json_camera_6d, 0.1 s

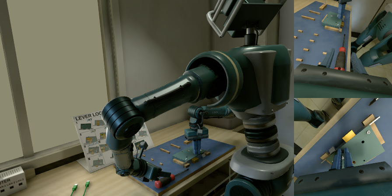R 255 273 1107, 7 98 19, -97 10 -20, 8. L 65 306 895, 70 33 63, 64 10 -76, 50. Base. Camera 550, -7 -98 -19
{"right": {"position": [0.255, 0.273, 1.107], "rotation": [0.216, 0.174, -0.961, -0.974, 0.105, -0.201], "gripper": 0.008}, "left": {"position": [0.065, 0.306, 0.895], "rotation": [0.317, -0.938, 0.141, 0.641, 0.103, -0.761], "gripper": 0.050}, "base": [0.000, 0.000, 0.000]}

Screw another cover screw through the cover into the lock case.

{"right": {"position": [0.255, 0.273, 1.107], "rotation": [-0.275, 0.204, -0.940, -0.959, 0.005, 0.282], "gripper": 0.000}, "left": {"position": [0.065, 0.306, 0.895], "rotation": [0.318, -0.938, 0.141, 0.641, 0.103, -0.761], "gripper": 0.050}, "base": [0.000, 0.000, 0.000]}
